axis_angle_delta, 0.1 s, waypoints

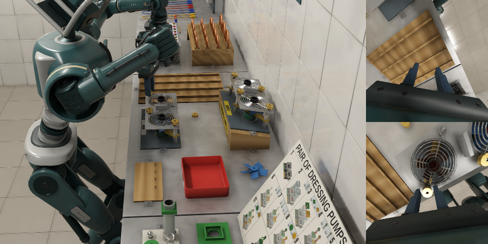R 291 130 103, 1 -1 -100, -38 -93 1, 32. L 348 350 177, -1 0 -100, -66 75 1, 42. Base. Camera 223 -1543 942, 10 86 -51, 99 -12 0

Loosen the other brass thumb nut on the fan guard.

right position: -0.1 0.0 0.0; rotation: 0.01 -0.01 -1.00 31.2; gripper: 0.0
left position: 0.0 0.0 -0.1; rotation: -0.24 0.28 -0.93 0.5
base: 0.0 0.0 0.0
